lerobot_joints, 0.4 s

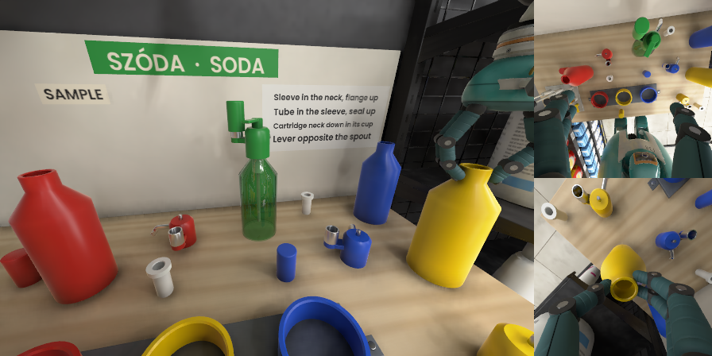R joints 115 79 -111 103 108 -68 -21, 468 -318 198, 0 2 -100, 51 86 1, 26, tips 0 -22 144, 12 21 146, -12 22 146. L joints 132 52 -89 81 -57 98 -33, 471 94 431, 0 0 -100, 0 -100 0, 126, tips 0 75 145, 12 -74 147, -12 -74 147. Torso joints 468. Base. Camera 200 -1 296, 93 -1 -37, -1 -100 0
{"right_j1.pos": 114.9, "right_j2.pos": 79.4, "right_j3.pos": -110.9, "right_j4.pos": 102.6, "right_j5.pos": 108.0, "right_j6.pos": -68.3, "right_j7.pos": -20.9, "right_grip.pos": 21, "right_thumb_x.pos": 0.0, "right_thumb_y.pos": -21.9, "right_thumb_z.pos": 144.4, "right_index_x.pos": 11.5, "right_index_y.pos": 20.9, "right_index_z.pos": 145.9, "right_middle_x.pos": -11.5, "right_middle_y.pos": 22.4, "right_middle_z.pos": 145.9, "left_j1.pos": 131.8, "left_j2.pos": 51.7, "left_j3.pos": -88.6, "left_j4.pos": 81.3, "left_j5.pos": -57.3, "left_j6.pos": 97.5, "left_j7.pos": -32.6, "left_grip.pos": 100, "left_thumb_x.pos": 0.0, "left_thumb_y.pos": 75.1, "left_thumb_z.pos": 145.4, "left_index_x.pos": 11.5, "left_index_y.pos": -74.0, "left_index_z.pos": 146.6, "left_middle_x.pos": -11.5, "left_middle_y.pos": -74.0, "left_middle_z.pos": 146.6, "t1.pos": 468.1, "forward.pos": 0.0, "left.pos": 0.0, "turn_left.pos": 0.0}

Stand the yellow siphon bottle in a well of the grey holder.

{"right_j1.pos": 116.6, "right_j2.pos": 80.2, "right_j3.pos": -109.7, "right_j4.pos": 102.8, "right_j5.pos": 109.1, "right_j6.pos": -71.0, "right_j7.pos": -20.9, "right_grip.pos": 9, "right_thumb_x.pos": 0.0, "right_thumb_y.pos": -6.0, "right_thumb_z.pos": 138.5, "right_index_x.pos": 11.5, "right_index_y.pos": 9.4, "right_index_z.pos": 142.6, "right_middle_x.pos": -11.5, "right_middle_y.pos": 8.9, "right_middle_z.pos": 141.9, "left_j1.pos": 131.8, "left_j2.pos": 51.6, "left_j3.pos": -88.6, "left_j4.pos": 81.3, "left_j5.pos": -57.3, "left_j6.pos": 97.5, "left_j7.pos": -32.5, "left_grip.pos": 100, "left_thumb_x.pos": 0.0, "left_thumb_y.pos": 75.1, "left_thumb_z.pos": 145.4, "left_index_x.pos": 11.5, "left_index_y.pos": -74.0, "left_index_z.pos": 146.6, "left_middle_x.pos": -11.5, "left_middle_y.pos": -74.0, "left_middle_z.pos": 146.6, "t1.pos": 468.3, "forward.pos": 0.0, "left.pos": 0.0, "turn_left.pos": 0.0}
